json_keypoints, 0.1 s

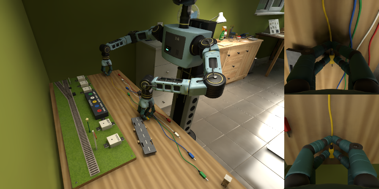R 460 -428 16, 0 0 -100, 100 0 0, 0, tips 19 -3 131, 19 6 132, -19 10 131, -19 -11 131. L 449 214 16, 1 0 -100, -100 -1 -1, 0, tips 19 4 130, 19 -5 132, -19 -10 131, -19 11 130. Base. Camera 818 783 605, -43 -72 -55, -87 50 3
{"right": {"points": [459.8, -428.4, 135.8, 449.7, -428.2, 15.8, 469.7, -428.2, 15.8], "thumb": [18.9, -3.3, 130.5], "index": [18.6, 5.7, 131.9], "middle": [-18.6, 10.2, 130.9], "ring": [-18.6, -10.8, 130.9]}, "left": {"points": [448.3, 214.4, 135.9, 438.9, 214.3, 15.8, 458.9, 214.6, 15.9], "thumb": [18.6, 3.9, 130.4], "index": [18.6, -5.2, 132.1], "middle": [-18.6, -9.6, 130.6], "ring": [-18.6, 11.4, 130.2]}, "base": [0.0, 0.0, 0.000]}

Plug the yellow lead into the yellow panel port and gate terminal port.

{"right": {"points": [458.7, -427.4, 155.8, 449.6, -426.9, 35.8, 469.6, -427.0, 35.9], "thumb": [18.7, 26.8, 108.2], "index": [18.6, -38.3, 90.5], "middle": [-18.6, -33.1, 94.0], "ring": [-18.6, 33.5, 94.1]}, "left": {"points": [448.3, 214.6, 155.3, 439.0, 213.6, 35.3, 459.0, 213.7, 35.4], "thumb": [18.6, -25.7, 108.7], "index": [18.6, 39.6, 90.5], "middle": [-18.6, 32.7, 95.8], "ring": [-18.6, -29.8, 97.4]}}
